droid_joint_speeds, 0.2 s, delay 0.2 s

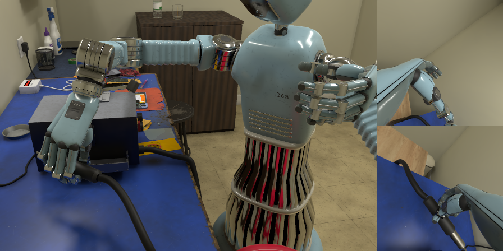R joints 95 63 -58 77 75 -76 16, 718 -211 111, -26 -22 -94, 91 26 -32, 26, tips 21 72 126, 24 116 128, 6 113 127, -11 109 122, -28 110 106. L joints 39 47 31 135 61 -67 107, 557 205 352, 30 -95 9, -95 -30 2, 108, tips 16 -23 126, 25 -155 127, 7 -155 127, -11 -156 122, -28 -156 103. Torso joints 198. Camera 1134 354 535, -75 -50 -44, -56 83 1

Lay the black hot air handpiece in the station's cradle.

[-0.07, 0.14, 0.11, -0.02, 0.39, -0.21, -0.81, 0.90, -0.005, -0.001, 0.003, 0.000, 0.000, 0.000, 0.000, 0.000, 0.000, 0.000, 0.000, 0.000, 0.000, 0.000, 0.000, 0.00, 0.00, 0.00, 0.00, 0.00, 0.00, 0.00, 0.00, 0.000, 0.000, 0.000, 0.000, 0.000, 0.000, 0.000, 0.000, 0.000, 0.000, 0.000, 0.000, 0.000, 0.000, 0.000, 0.000]
